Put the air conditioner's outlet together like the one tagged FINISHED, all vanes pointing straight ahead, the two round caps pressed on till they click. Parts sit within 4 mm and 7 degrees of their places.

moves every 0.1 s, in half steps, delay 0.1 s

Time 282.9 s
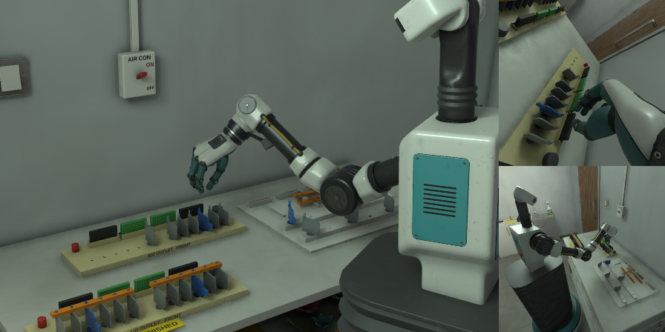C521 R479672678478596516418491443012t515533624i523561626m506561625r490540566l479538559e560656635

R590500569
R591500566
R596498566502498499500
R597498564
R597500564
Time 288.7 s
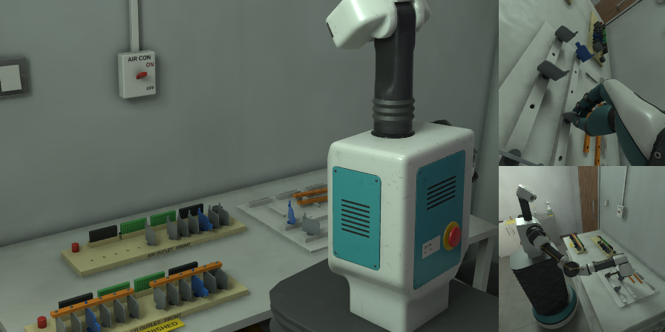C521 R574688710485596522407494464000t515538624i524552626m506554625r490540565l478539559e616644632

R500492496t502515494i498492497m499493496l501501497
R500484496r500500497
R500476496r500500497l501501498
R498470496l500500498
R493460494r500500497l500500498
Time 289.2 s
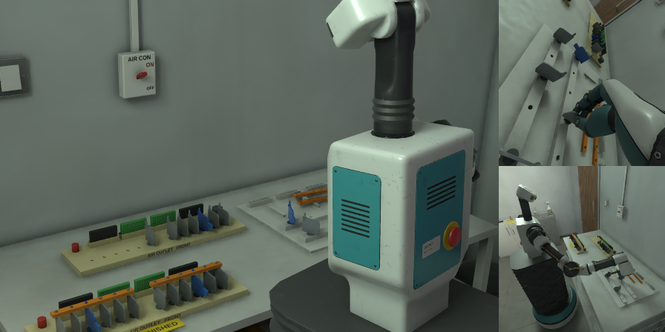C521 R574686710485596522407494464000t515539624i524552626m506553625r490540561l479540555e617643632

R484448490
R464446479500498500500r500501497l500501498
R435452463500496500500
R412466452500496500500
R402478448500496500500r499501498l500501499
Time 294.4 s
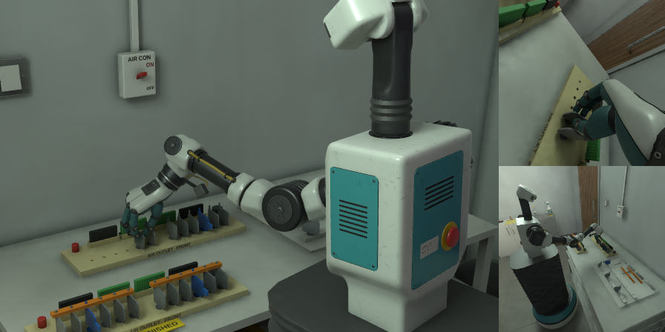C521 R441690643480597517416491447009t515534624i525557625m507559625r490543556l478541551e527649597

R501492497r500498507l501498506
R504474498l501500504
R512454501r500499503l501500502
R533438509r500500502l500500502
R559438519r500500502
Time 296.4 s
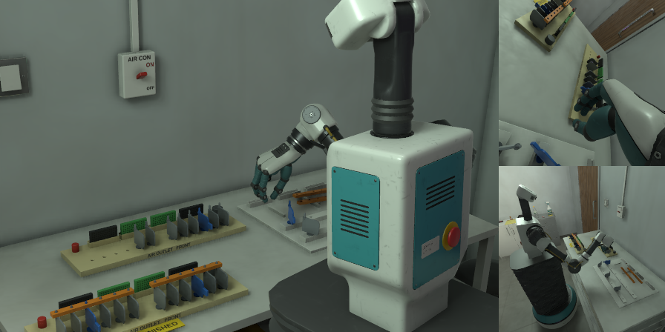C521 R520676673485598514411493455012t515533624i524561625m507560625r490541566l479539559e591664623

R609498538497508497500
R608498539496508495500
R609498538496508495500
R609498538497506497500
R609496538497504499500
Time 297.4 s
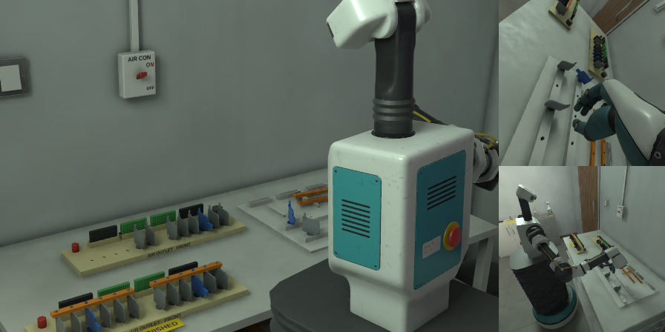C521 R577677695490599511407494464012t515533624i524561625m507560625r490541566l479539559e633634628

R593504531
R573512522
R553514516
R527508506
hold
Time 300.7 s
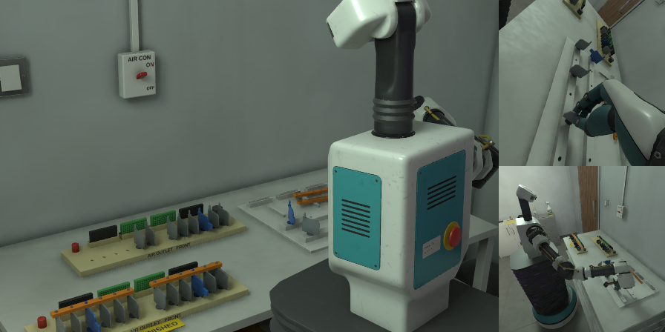C521 R599684703490599511407495465000t515539624i524553625m506553625r490541563l479539557e629634630

R483450488r500500497l501501498
R459446483l500500498
R430452472r500500497l500500498
R407464463501500502500
R394478460r500501497l500501498
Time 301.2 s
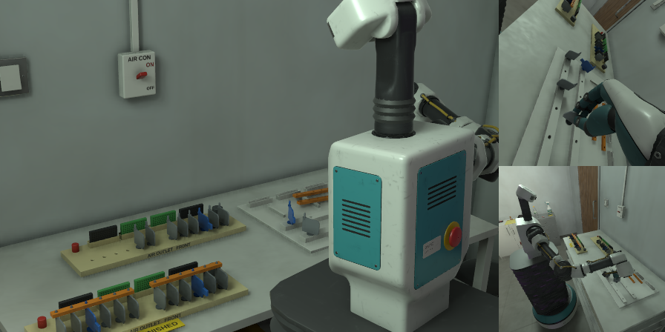C521 R586674699490599511407495465000t515539624i524553626m506553625r490540559l479540553e635630629

R390486460
R388492461
R391492462r499501498l500501499
R390494460
R391492462
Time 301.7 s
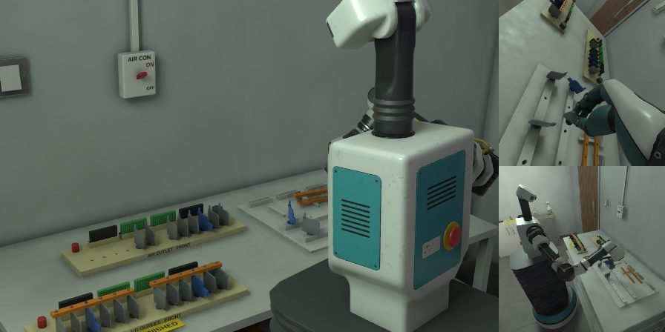C521 R558672689490599511407495465000t515539624i524553626m506552625r490542556l478541551e625642629

R388492461
R388492461
R390494460
R391492462
R390492460
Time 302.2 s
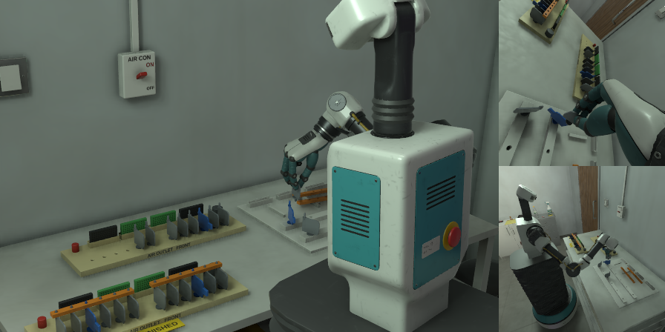C521 R532671680490599511407494465000t515539624i524553626m506552625r490542556l478542551e605656628

R390492460
R391494462
R391494462
R392492461500496500500
R390492460500490500500
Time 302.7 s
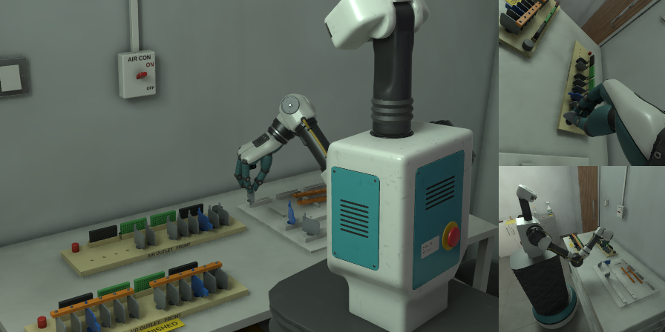C521 R503670670490599511407494465000t515539624i524553626m506552625r490542556l478542551e572663621

R391492462502484499500
R391494462503480501500
R391492462501478502500
R395494462501478502500
R403496465501480502500
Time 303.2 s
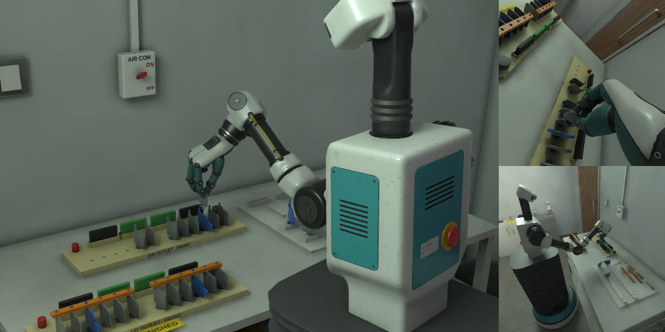C521 R474669661488599509414494450000t515539624i524553626m506552625r490542556l478542551e544655613

R418504469502484499500
R437510476502490499500
R462510484
R485504491501498502500
Rt501515494r500501500
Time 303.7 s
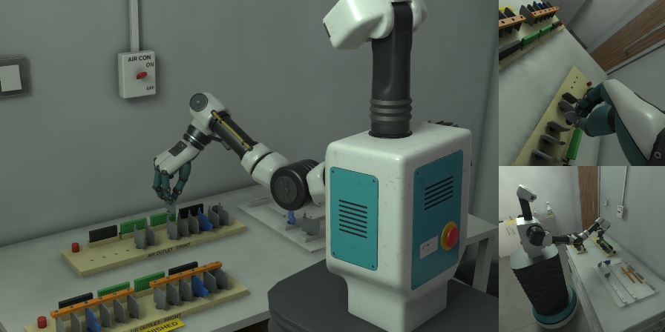C521 R458672655488599508419495441000t515539624i524553626m506552625r490542556l478542551e531643609

R501496497
hold
hold
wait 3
R502496499
hold
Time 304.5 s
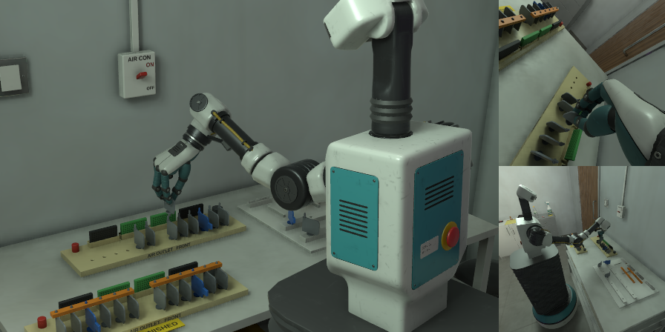C521 R458672655487599508420494441000t514539624i524552625m506552625r490543556l478542551e531643609

hold
hold
B500501500
B502509500
B504524499
B507539498
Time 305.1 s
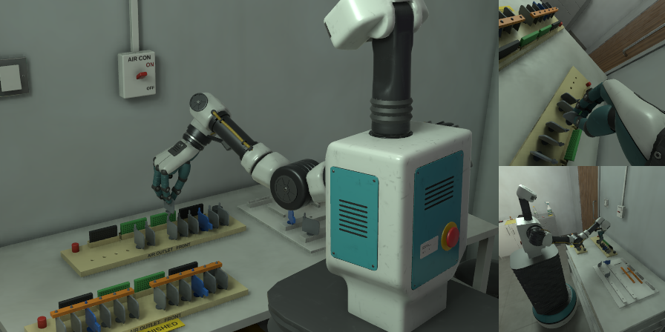C521 R456671654486599508419494441000t514539624i524552625m506552625r490543556l478542551e528643607

R488498488 B509548498
B510550499
B509545499
R511496506 B506533499
B503515499
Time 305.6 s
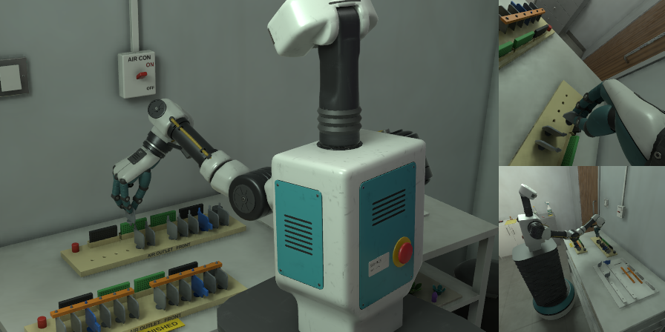C521 R434672639488599509419495441000t514539624i524552625m506552625r490543556l478542551e509643594

hold
hold
hold
hold
hold
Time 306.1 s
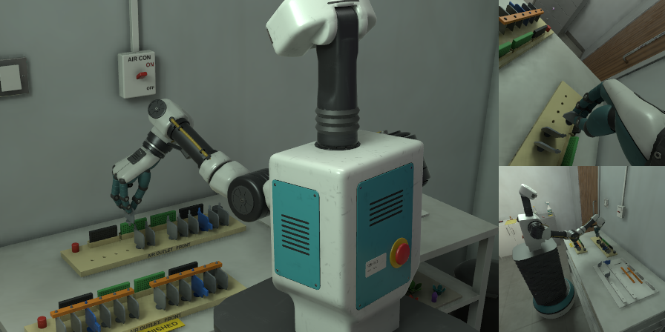C521 R435672640487599508419494442000t514539624i524552625m506552625r490543556l478542551e508643594

hold
hold
hold
hold
hold
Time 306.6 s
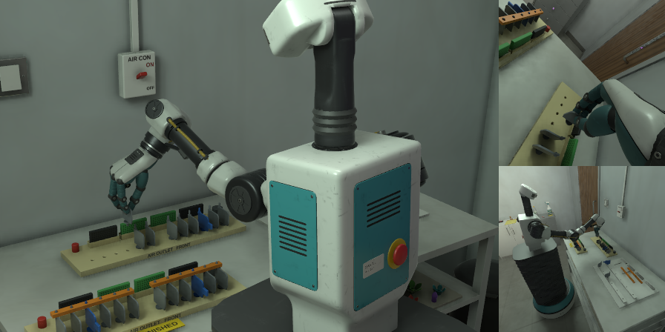C521 R435672639487599508419494441000t514539624i524552625m506552625r490543556l478542551e508643594

R499518494498500501500
R499540492496500502500
R499558494
R501560497
R501552497
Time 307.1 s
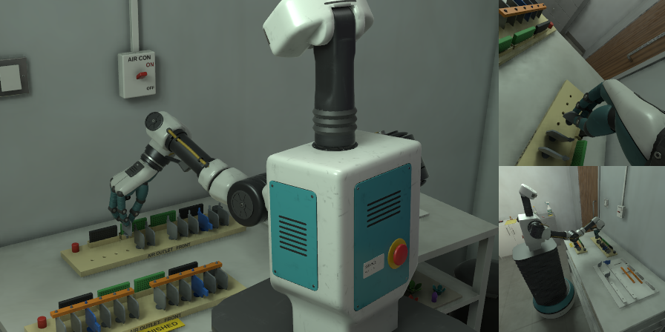C521 R434681639486599507419493442000t514539624i524552625m506552625r490543556l478542551e509645593

R501536497
R501522497t501514495i498492497
R501516497
R500508496
hold
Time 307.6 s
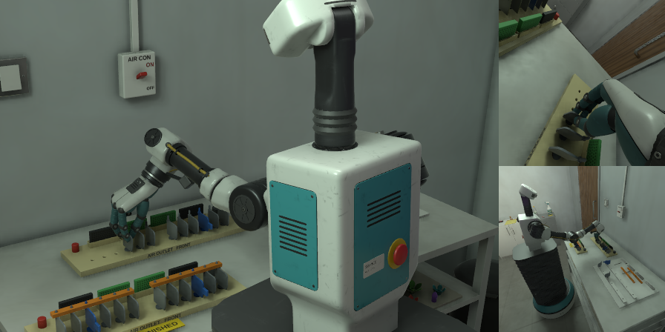C521 R435690639486599507419493442000t514539624i524552625m506552625r490543556l478542551e510647592

hold
hold
Rt501507498i499496498m500496498
Rt501500500i500499500m500499500
Rt500498500i500502500m500502500
Rt500496500i500504500m500505500
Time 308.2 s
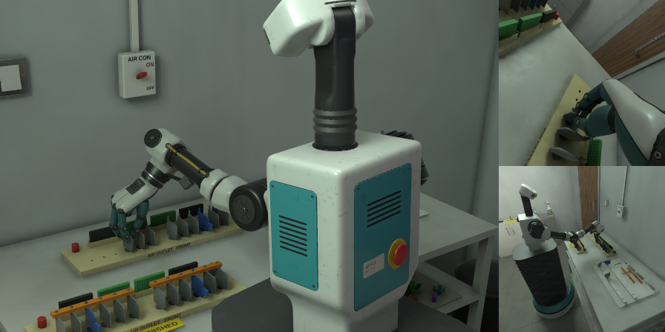C521 R434690639486599507419493442000t514537625i524552626m506553625r490543556l478542551e510647592

Rt500495500i500511501m500508500r500499502l500499501
Ri500508500m500506500r500499504l500499504
Rt501499500i500504500r500499503l500499503
Rr500499506l501499505
R502484499i500499500r500499505
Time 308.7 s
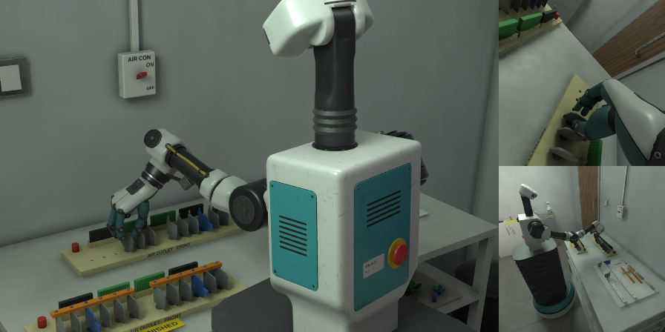C521 R434690639486599507419493442013t515533625i524561626m506560625r490541560l478540555e510647592

R504464500r500499505l501499504
R520444506500502500500r500500502l500500502
R543438513500504500500r500500501
R571444525500506500500r500500501l500500501
R590460534499508498500
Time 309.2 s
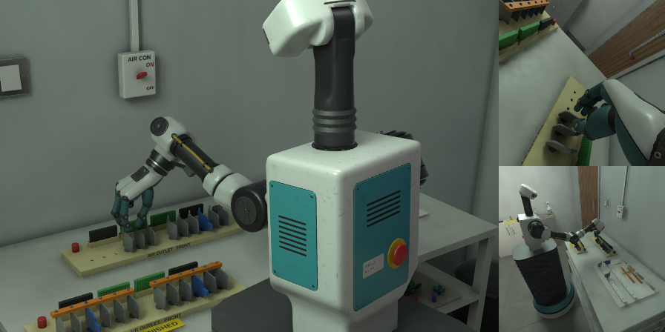C521 R440679641486599507418493443012t515533624i524560626m506560625r490540565l478539559e514650594

R601478540499512498500
R604490541500514500500
R606498540500514500500
R606500540499514498500
R604500541501514497500
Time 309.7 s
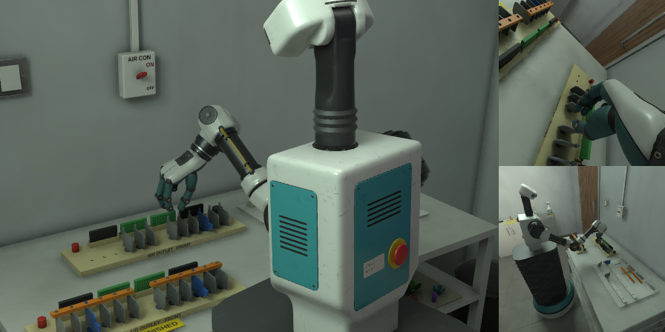C521 R467676652487599509412493453012t515533624i524560626m506560625r490540566l478539560e535660602

R604500541502516499500
R606500540500516500500
R606500540500516500500
R607500542500516500500
R604500541500516500500
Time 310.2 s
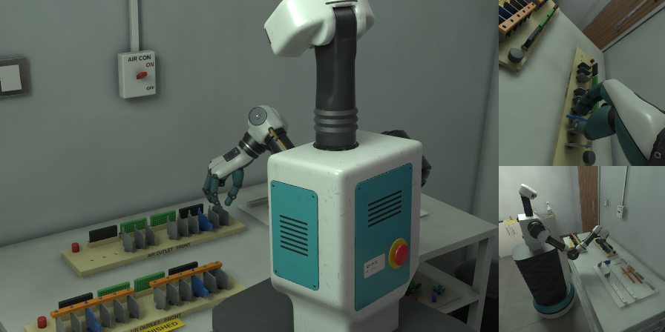C521 R494677664489599511406494465012t515533624i524560626m506560625r490540566l478539560e563661609

R604500541499514498500
R604500541502514499500
R601502540502512499500
R595504536500510500500
R579508530500508500500
